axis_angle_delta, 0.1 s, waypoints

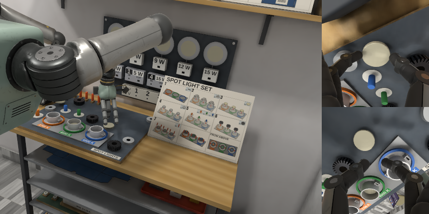R 495 -122 97, 0 -1 -100, -73 -69 1, 20, tips 0 -19 145, 23 103 129, 0 18 147, -23 102 129. L 585 210 51, 0 0 -100, 87 -49 0, 45, tips 0 33 145, 23 -94 136, 0 -30 146, -23 -91 138. Base. Camera -389 -651 626, 87 27 -41, 35 -93 13

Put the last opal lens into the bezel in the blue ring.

right position: 1.1 -0.3 -0.8; rotation: 0.00 0.00 1.00 7.3; gripper: 3.5; thumb: 0.0 -0.9 0.0; index: 0.0 0.0 0.0; middle: 0.0 0.9 0.0; ring: 0.0 0.0 0.0
left position: -0.6 -0.1 1.1; rotation: -0.98 -0.05 0.17 0.4; gripper: 3.1; thumb: 0.0 -0.3 0.0; index: 0.0 -0.2 -0.2; middle: 0.0 0.5 -0.1; ring: 0.0 0.0 0.0
base: 0.0 0.0 0.0
